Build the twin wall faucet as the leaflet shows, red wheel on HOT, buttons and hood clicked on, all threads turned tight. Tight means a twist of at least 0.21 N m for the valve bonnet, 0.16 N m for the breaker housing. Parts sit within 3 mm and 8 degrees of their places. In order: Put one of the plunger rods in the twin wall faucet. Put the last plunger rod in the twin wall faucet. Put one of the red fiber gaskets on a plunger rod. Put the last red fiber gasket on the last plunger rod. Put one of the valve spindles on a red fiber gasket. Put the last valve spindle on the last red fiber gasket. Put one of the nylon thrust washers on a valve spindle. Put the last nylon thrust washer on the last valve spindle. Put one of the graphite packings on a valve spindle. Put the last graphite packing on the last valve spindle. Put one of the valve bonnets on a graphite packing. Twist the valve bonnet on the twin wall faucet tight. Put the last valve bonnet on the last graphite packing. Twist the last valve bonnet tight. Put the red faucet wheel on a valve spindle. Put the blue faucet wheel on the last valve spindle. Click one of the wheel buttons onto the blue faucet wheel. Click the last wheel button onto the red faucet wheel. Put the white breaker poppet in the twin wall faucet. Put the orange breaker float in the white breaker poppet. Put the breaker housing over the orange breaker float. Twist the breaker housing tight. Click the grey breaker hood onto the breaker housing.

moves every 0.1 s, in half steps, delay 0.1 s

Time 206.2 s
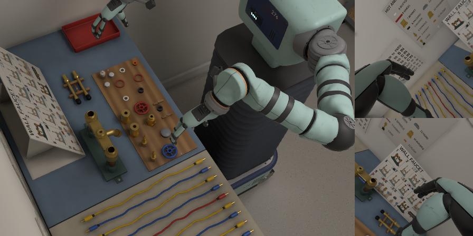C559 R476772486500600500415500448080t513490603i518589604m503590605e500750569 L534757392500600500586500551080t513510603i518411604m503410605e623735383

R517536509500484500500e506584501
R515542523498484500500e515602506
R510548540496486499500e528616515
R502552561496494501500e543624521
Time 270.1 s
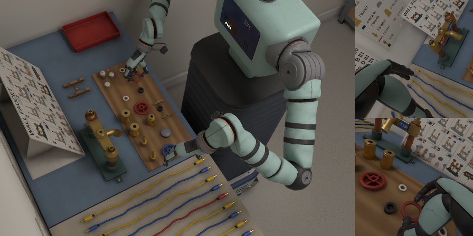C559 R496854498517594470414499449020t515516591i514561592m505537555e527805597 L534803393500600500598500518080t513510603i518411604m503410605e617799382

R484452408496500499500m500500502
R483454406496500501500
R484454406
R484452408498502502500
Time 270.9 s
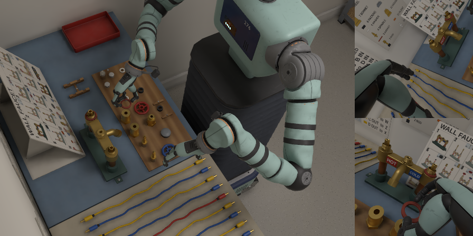C559 R488835456516593466414497450020t514516591i514561592m505537557e511816557 L534803393500600500598500518080t513510603i518411604m503410605e617799382

R482454408e474480407
R482456410496500501500e478474407
R484454410e482466410
R484458408496502501500e488462411
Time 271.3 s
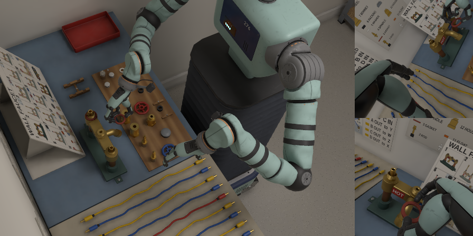C559 R485826435516592464414496450020t514516591i514561592m505537557e505811536 L534803393500600500598500518080t513510603i518411604m503410605e617799382

R484468408e481450418
R484484412495500503500e470436432
R484502433e475444452
R488514458496502501500e493468467
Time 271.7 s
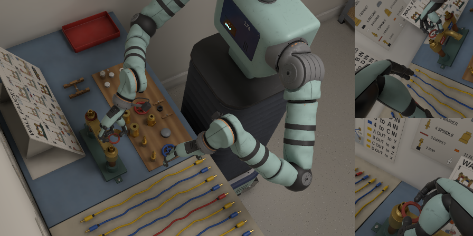C559 R481821414515592463414494450020t514516591i514561592m505537557e500799517 L534803393500600500598500518080t513510603i518411604m503410605e617799382

R493522481
R497522495
R500518502
R499512504
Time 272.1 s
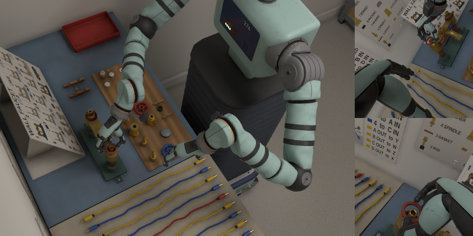C559 R480826409515591462413493451020t514516591i514561592m505537557e500796512 L534803393500600500598500518080t513510603i518411604m503410605e617799382

hold
hold
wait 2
R501498504
R501498506
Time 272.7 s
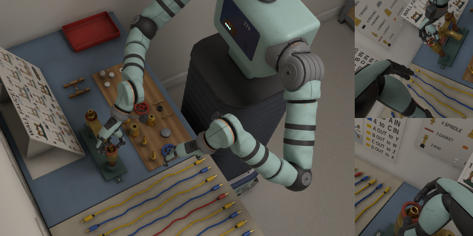C559 R480827409514591461413493451020t514516591i514561592m505537557e501796512 L534803393500600500598500518080t513510603i518411604m503410605e617799382

R501496506
hold
hold
R500496502498500498500
hold
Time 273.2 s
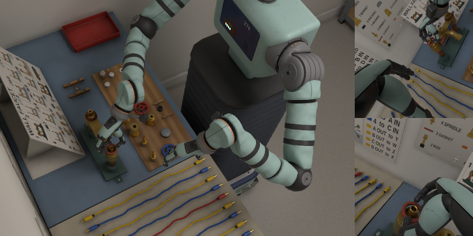C559 R480827410514591461413493451020t514516591i514561592m505537557e501797513 L534803393500600500598500518080t513510603i518411604m503410605e617799382

R501498504497498495500
R501498504495498493500
R499498504495500493500
R499498504495500493500
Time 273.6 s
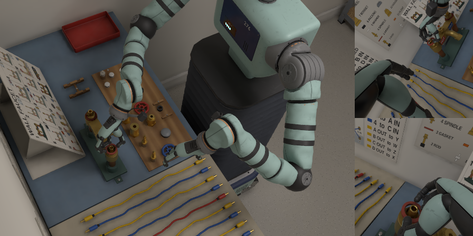C559 R480827410518590459413495450020t514516591i514561592m505537557e500797514 L534803393500600500598500518080t513510603i518411604m503410605e617799382

R501502504
R501506504
R502508502
R502508502
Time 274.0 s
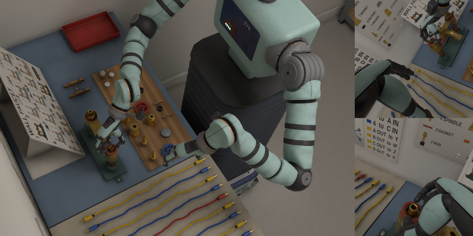C559 R480828410521588458413497450020t514516591i514561592m505537557e500798515 L534803393500600500598500518080t513510603i518411604m503410605e617799382

R502508502
R499508504
R499508504
R502506502
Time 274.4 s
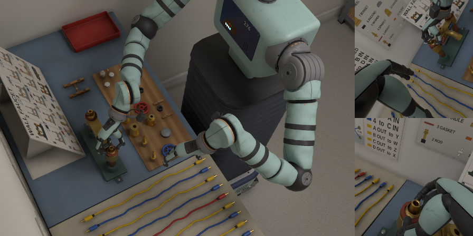C559 R480831410521588458413497450020t514516591i514561592m505537557e501798515 L534803393500600500598500518080t513510603i518411604m503410605e617799382

R502502502
hold
hold
Rt500501500i500498499
Rt500500501i500499500
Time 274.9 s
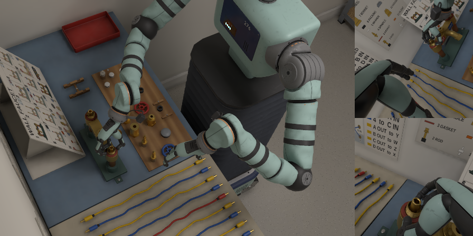C559 R480832410521588458413496450020t514516591i514561592m505537557e501799514 L534803393500600500598500518080t513510603i518411604m503410605e617799382

Rt500499500i500501500
Rt500498500i500502500
Rt499497499i499503500
Rt499497500i500504500
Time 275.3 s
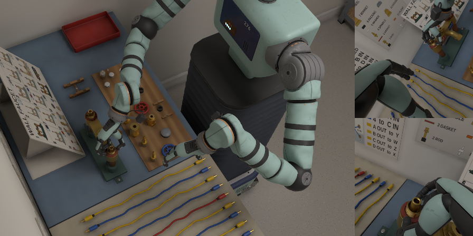C559 R480832410521588458413496450022t514515591i514562592m505537557e501799514 L534803393500600500598500518080t513510603i518411604m503410605e617799382

Rt499497500i499504500
hold
R502492502t500499500i500501500
R502484502
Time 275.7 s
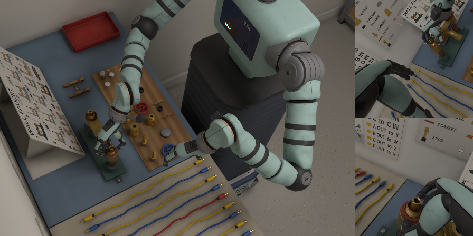C559 R480832410521588458413497450027t513511591i513566592m505537557e501799515 L534803393500600500598500518080t513510603i518411604m503410605e617799382

R500472502i500501500m500500502
R499456504t500501500m500500504
R501444504i500500499m500500504
R502442502m500500503
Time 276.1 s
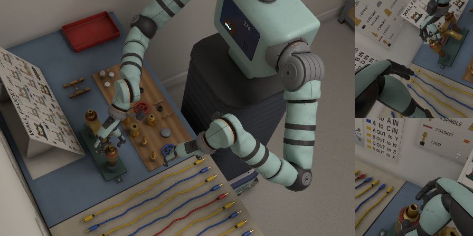C559 R480827410521588458413496450028t514511591i513567592m505537559e500797514 L534803393500600500598500518080t513510603i518411604m503410605e617799382

R502450502m500500502e486478496
R502464502
R499480504
hold
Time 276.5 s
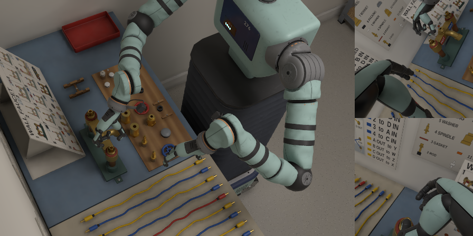C559 R480817410521588458413496450027t513512591i513567591m505537562e498794514 L534803393500600500598500518080t513510603i518411604m503410605e617799382

R502496502
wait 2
Rt500500501i500501502m500500501
Rt500497506i500506508m500501510
Rt501489512i502514513m499511529
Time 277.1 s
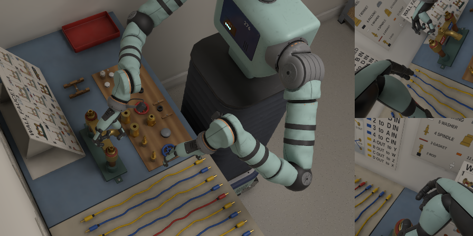C559 R480816410521588458413497450027t513512591i513567591m505537562e498793514 L534803393500600500598500518080t513510603i518411604m503410605e617799382

Rt501482511i504518510m499537539
Rt500482506i506514504m500549531
Rt500488501i505507501m501540514
Rt499494500m501523502
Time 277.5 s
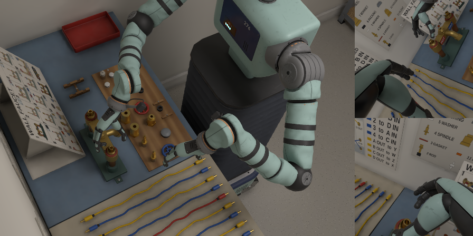C559 R480816410521588458413497450069t514495604i517586604m504567603e498793514 L534803393500600500598500518080t513510603i518411604m503410605e617799382

hold
Rt499499500i501500500
hold
R503496507500498500500t499505501i500493501m501494500
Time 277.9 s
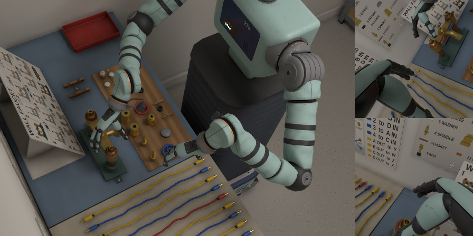C559 R480816410521588458413497450080t513489603i520589604m505590605e498793514 L534803393500600500598500518080t513510603i518411604m503410605e617799382

R510496512502496500500t500511501i500487501m500489500
R521496522507494505500t500513501i500486501m500488500
R535500532511492508500i500489500m500488500
R546510542515486510500t500507499i500489500m500488500
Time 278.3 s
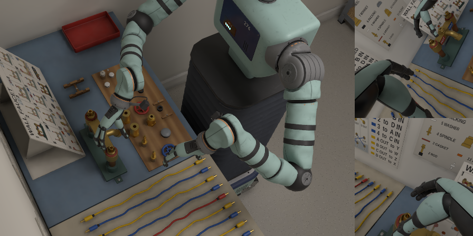C559 R483816413520590462415496447063t513501606i520575606m505578605e497794515 L534803393500600500598500518080t513510603i518411604m503410605e617799382

R551520547520482513500t500505499i500489500m500488500
R553530547522482516500t500509500i500489500m500488500
R551540547524480516500t500511500i500495500m500490500
R552546545524480516500t500510500i500495500m500495500e501512516
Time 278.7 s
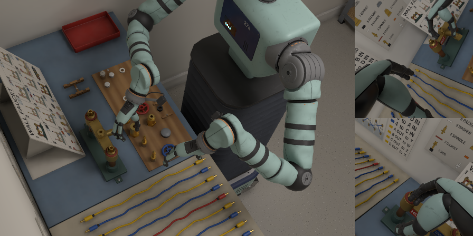C559 R494822423513596477423495436041t513509605i520562606m505564605e498798520 L534803393500600500598500518080t513510603i518411604m503410605e617799382

R548548540524480516500t500506500i500498500m500499500
R541548537522482514500t501509498i500492498m500493498
R533544532517486511500t500502500i500499500m500498500
R525536524513490508500t500507498i500497499m500497499
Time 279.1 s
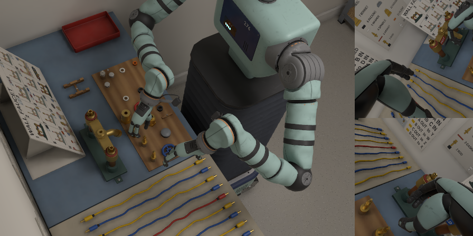C559 R503833432504600494433498426025t513520604i520556605m505557605e499801524 L534803393500600500598500518080t513510603i518411604m503410605e617799382

R516526515509494506500t499500501i500503501m500502501
R509514507
R503504505502498500500t500498501
hold
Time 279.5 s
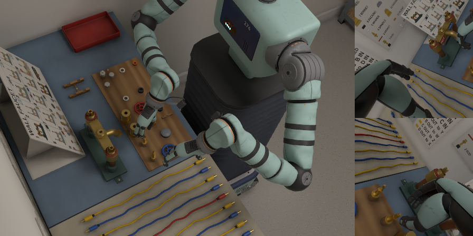C559 R506839435500600500436500423025t512520605i520558606m505558605e500803525 L534803393500600500598500518080t513510603i518411604m503410605e617799382

hold
R500504502
R500514502
R501530504
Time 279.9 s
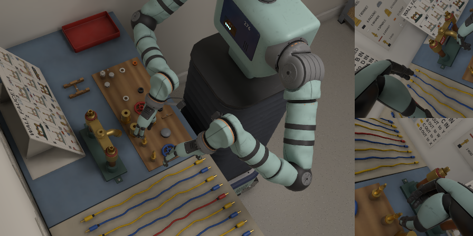C559 R506840435500600500437500423026t513520605i520559606m505558605e500803525 L534803393500600500598500518080t513510603i518411604m503410605e617799382

R499540504
R500538502
R502530502
R502520502e502502502
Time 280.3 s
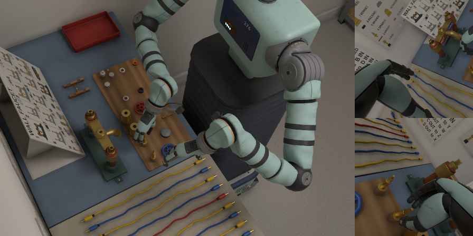C559 R506848435500600500437500423026t513520605i520559606m505558605e502806526 L534803393500600500598500518080t513510603i518411604m503410605e617799382

R502514502e500498502
Re500500502
hold
hold
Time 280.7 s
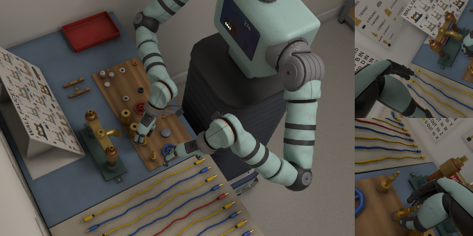C559 R506851435500600500437500423026t513520605i520559606m505558605e503806526 L534803393500600500598500518080t513510603i518411604m503410605e617799382

Rt500505500i500496500m500497500
Rt500507500i500494500m500495500
Ri500493500m500494500
Rt500506500i500493500m500494500
Rt500506500i500493500m500494500
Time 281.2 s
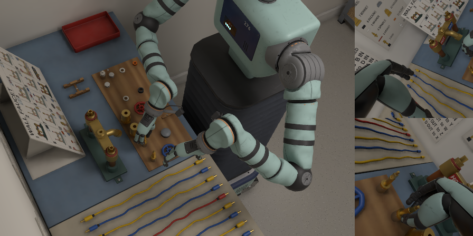C559 R506851435500600500437500423016t513526605i520554606m505554606e503806526 L534803393500600500598500518080t513510603i518411604m503410605e617799382

Rt500506500i500493500m500494500
Rt500506499i500493499m500494499
Rt500502499m500498499
Rt500506498m500498499
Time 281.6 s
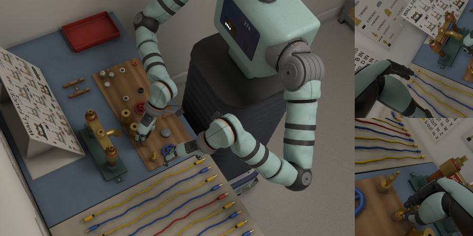C559 R506851435500600500437500423004t513530605i520546606m505548606e503806526 L534803393500600500598500518080t513510603i518411604m503410605e617799382

Rt501511496i499496498m500496498
Rt501514495i498496498m500495497
R499490504i498496498m500494497
R499480504t501511496i498495498
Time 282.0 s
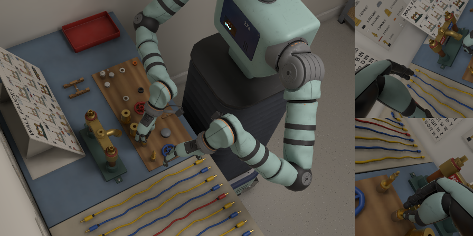C559 R506851435500600500437500423002t513532604i521545605m505548606e503806526 L534803393500600500598500518080t513510603i518411604m503410605e617799382

R502470502
R500460502m499493497
R493448505
R483438505e480478501
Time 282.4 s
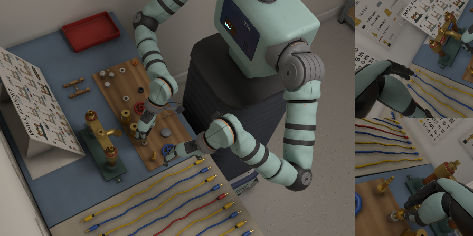C559 R506846435500600500437500423002t513532604i520545605m506548605e502805526 L534803393500600500598500518080t513510603i518411604m503410605e617799382

R466430509e471468504
R449426512e464462508
R435428516e463458514
R426432517e465458517
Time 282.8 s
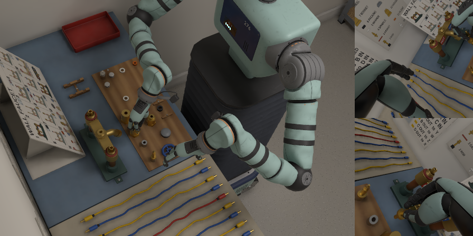C559 R498831436500600500437500423002t513532604i520545605m505548605e496799527 L534803393500600500598500518080t513510603i518411604m503410605e617799382

R424436518e467458517
R424438518e469458517
R420442518
R418450519
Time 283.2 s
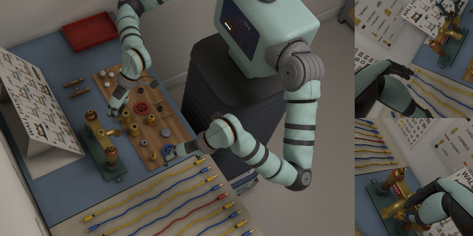C559 R481817439500600500437500423002t513532604i520545605m505548605e488789530 L534803393500600500598500518080t513510603i518411604m503410605e617799382

R424466518
R435480516498502502500
R453492513
R474498508
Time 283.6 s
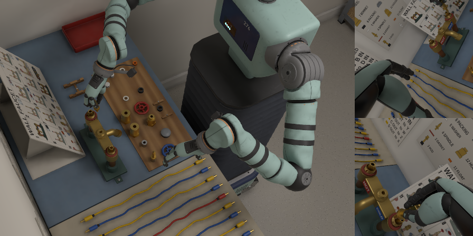C559 R465810443501600500436500423002t513532604i520545605m505548605e484783533 L534803393500600500598500518080t513510603i518411604m503410605e617799382

R489498504
hold
hold
hold
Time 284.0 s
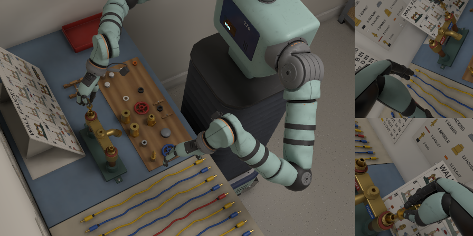C559 R461810443500600499436500423002t513532604i520545605m505548605e484782534 L534803393500600500598500518080t513510603i518411604m503410605e617799382

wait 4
R504500503500500502500
R506502503497498504500
R506504503495498505500
R506504503495500505500
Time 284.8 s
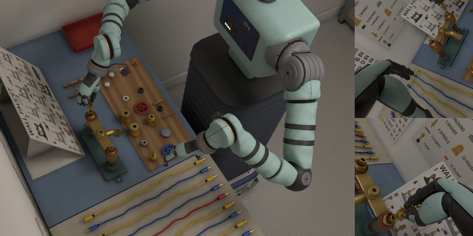C559 R461811443499600499437498423002t513532604i520545605m505548605e484783534 L534803393500600500598500518080t513510603i518411604m503410605e617799382

R504508503
R502514502
R502514502
R502518502
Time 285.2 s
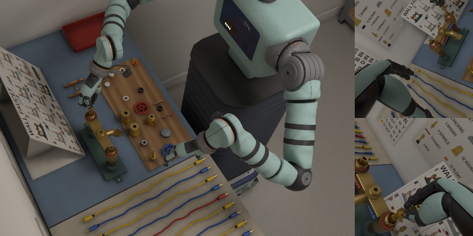C559 R462813443496600496437495423001t513533604i520545605m505548605e485785536 L534803393500600500598500518080t513510603i518411604m503410605e617799382

R502520502500500500500
R500518502
R500514502
hold
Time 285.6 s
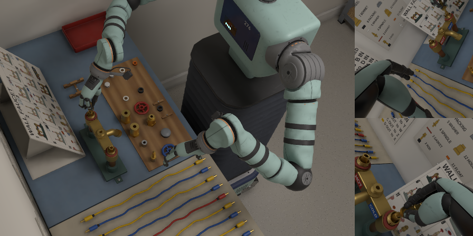C559 R462815443496600496437494423001t513533604i520545605m505548605e486787536 L534803393500600500598500518080t513510603i518411604m503410605e617799382

hold
R504500503
R502496502t500509497
R500492500
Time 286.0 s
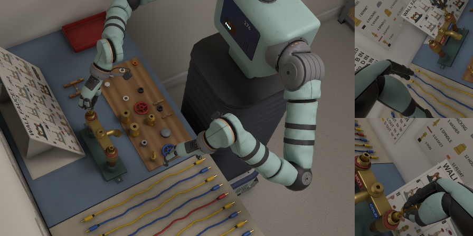C559 R462816443496600496437494423001t513533604i520545605m505548605e486787536 L534803393500600500598500518080t513510603i518411604m503410605e617799382

R502488502
hold
hold
hold
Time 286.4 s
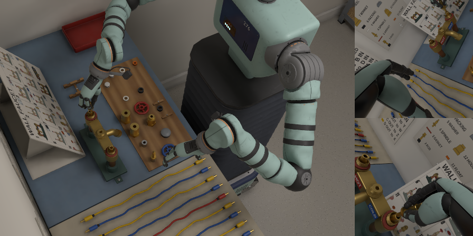C559 R462814443496600496437495423001t513532604i520545605m505548605e486786536 L534803393500600500598500518080t513510603i518411604m503410605e617799382

hold
R500496502501500504500
R500496502501500506500
R500498502501500506500
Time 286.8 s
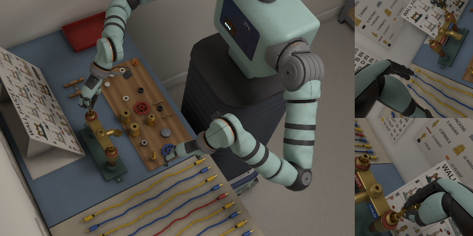C559 R461814443495600497437494423001t513532604i520545605m505548605e486786536 L534803393500600500598500518080t513510603i518411604m503410605e617799382

R500500502501500506500
R502504502501500504500
R502506502
R502504502
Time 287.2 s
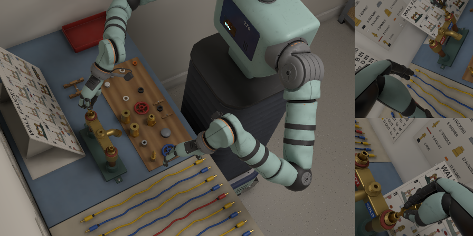C559 R461815443491600498437492423001t513532604i520545605m505548605e486787536 L534803393500600500598500518080t513510603i518411604m503410605e617799382

Rm500493496
hold
hold
R502500502
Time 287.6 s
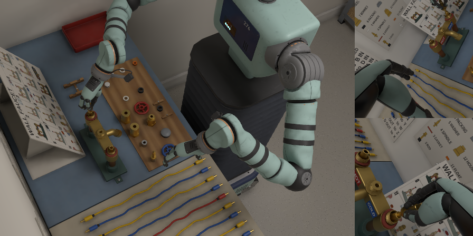C559 R461816443491600498437493423001t513532604i520545605m505548605e486787536 L534803393500600500598500518080t513510603i518411604m503410605e617799382

R502506502
R502508502
R502508502
R502508502
